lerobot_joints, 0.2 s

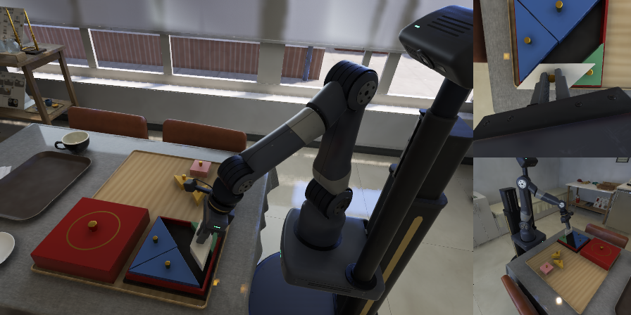R joints -39 11 103 -13 46 32, 402 233 874, 37 9 -93, 25 -97 0, 13. Torso joints 327. Base. Camera 246 721 1496, 12 -80 -58, -98 -18 4
{"j1.pos": -39.1, "j2.pos": 11.1, "j3.pos": 103.0, "j4.pos": -13.0, "j5.pos": 46.3, "j6.pos": 32.2, "grip.pos": 12, "t1.pos": 327.0, "forward.pos": 0.0, "left.pos": 0.0, "turn_left.pos": 0.0}

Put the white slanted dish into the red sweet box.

{"j1.pos": -41.1, "j2.pos": 12.5, "j3.pos": 101.4, "j4.pos": -13.5, "j5.pos": 46.7, "j6.pos": 34.4, "grip.pos": 0, "t1.pos": 327.0, "forward.pos": 0.1, "left.pos": 0.0, "turn_left.pos": 0.0}
